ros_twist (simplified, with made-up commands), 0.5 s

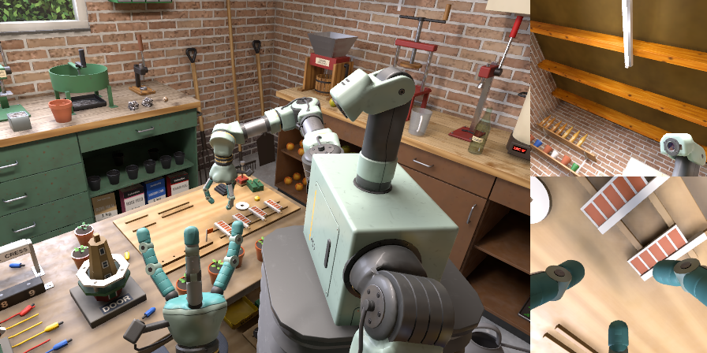R 278 -564 101, 1 0 -100, 57 82 1, 62, tips 0 -39 146, 34 19 146, -34 19 146. L 339 115 475, 5 -56 82, -6 82 57, 142, tips 0 82 147, 71 -41 147, -71 -41 147. Base. Camera 304 562 813, -13 -87 -48, -99 12 5

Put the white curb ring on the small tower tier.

right_twist: {linear: {x: -0.110, y: -0.139, z: -0.065}, angular: {x: 0.00, y: 0.01, z: -0.54}}
right_gripper: {position: 0.062}
right_thumb: {thumb_x: 0.000, thumb_y: 0.000, thumb_z: 0.000}
right_index: {index_x: 0.000, index_y: 0.000, index_z: 0.000}
right_middle: {middle_x: 0.000, middle_y: 0.000, middle_z: 0.000}
left_twist: {linear: {x: 0.000, y: 0.000, z: 0.000}, angular: {x: 0.00, y: 0.00, z: 0.00}}
left_gripper: {position: 0.142}
left_thumb: {thumb_x: 0.000, thumb_y: 0.000, thumb_z: 0.000}
left_index: {index_x: 0.000, index_y: 0.000, index_z: 0.000}
left_middle: {middle_x: 0.000, middle_y: 0.000, middle_z: 0.000}
cmd_vel: {linear: {x: 0.000, y: 0.000}, angular: {z: 0.000}}
